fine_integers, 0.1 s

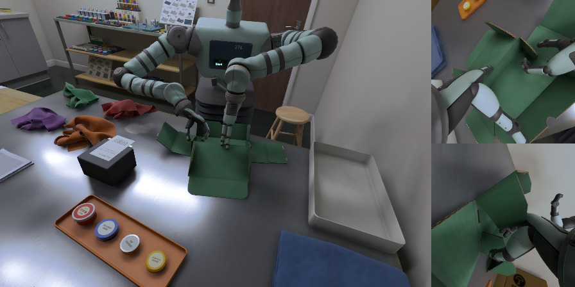R 486 -104 45, 78 3 -63, -3 100 0, 40, tips 12 13 104, 17 66 106, 3 65 105. L 463 10 97, -52 4 -85, -85 7 52, 81, tips 13 31 89, 22 -124 77, 3 -136 77. Base. Camera 1133 -25 509, -80 -1 -59, -6 100 7
48617,-10398,4454,-360,22522,231,3967,1241,1311,10448,1746,6556,10553,336,6520,10499,46274,1003,9654,18414,-19874,-5611,8060,1286,3131,8907,2245,-12381,7736,332,-13553,7661,0,0,0

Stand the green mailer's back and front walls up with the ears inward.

48844,-10494,5287,-381,22607,189,4026,1262,1321,10451,1663,6526,10546,340,6528,10495,45440,1208,8305,17648,-19270,-6650,8017,1291,3155,8887,2061,-11080,9127,825,-12256,9256,-15,-5,-3
